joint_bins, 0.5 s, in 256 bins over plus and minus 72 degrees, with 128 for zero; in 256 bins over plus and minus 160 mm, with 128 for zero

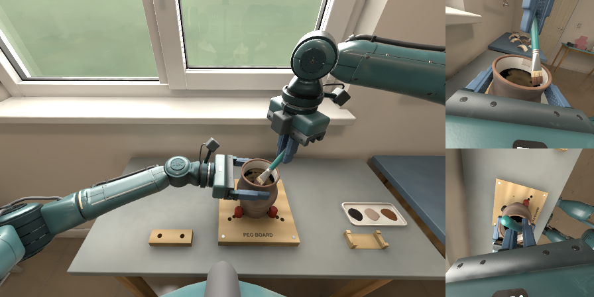R joints 103 39 -91 106 102 -94 130, 432 -140 233, 0 1 -100, -89 -45 -1, 11. L joints 52 29 -73 95 135 -30 101, 433 -97 150, -1 -99 -12, -100 1 0, 93. Torso joints 321. Base. Head 0 40. Camera 114 0 518, 77 0 -64, 0 -100 0

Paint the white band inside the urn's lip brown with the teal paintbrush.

123 117 132 108 123 125 29 1 128 128 128 128 128 128 128 192 128 128 128 128 128 128
